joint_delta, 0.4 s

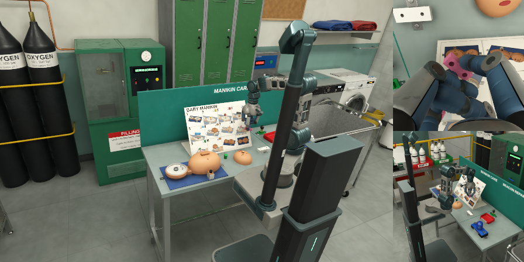R joints 62 -74 -1 116 1 65 -30, 440 -90 156, 1 -1 -100, 77 64 0, 0, tips 0 21 129, 15 0 160, 0 -19 96, -15 0 160. Torso joints 589. Base. Camera -634 792 836, 79 -39 -47, -42 -91 5

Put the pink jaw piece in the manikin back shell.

R362421455513488533841500t500508491i484500492m500496502r516500492 B500500500
